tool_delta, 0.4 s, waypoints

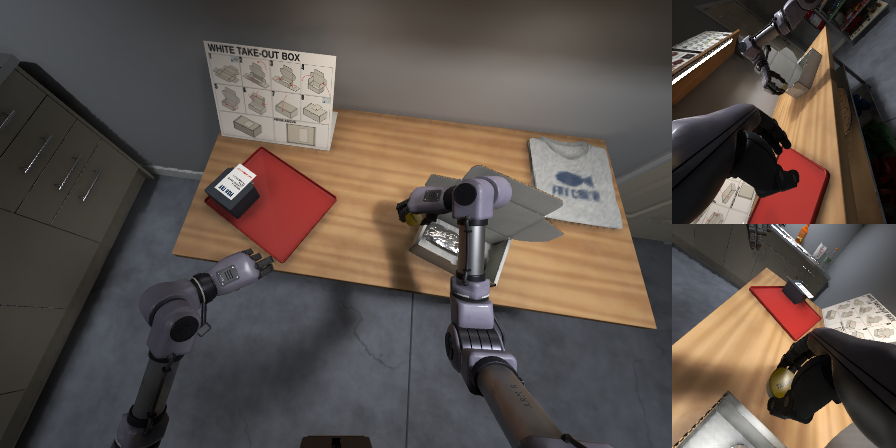R 222 687 282, 0 100 0, -95 0 32, 37, tips 15 20 124, 23 71 126, 5 72 125, -12 43 56, -28 40 51. L -197 666 138, 14 89 43, -91 29 -30, 31, tips 15 -24 124, 22 -69 125, 5 -70 125, -11 -40 66, -27 -38 59. Base. Head 0 69. Camera 808, 0 93 36, 100 0 0

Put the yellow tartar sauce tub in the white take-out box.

R501502500500500500485t501514498i499493499m500492498r500500500l500500500 L500502499500500500501t500501500i500500500m500500500r500500501l500500500 B460450422 E501500
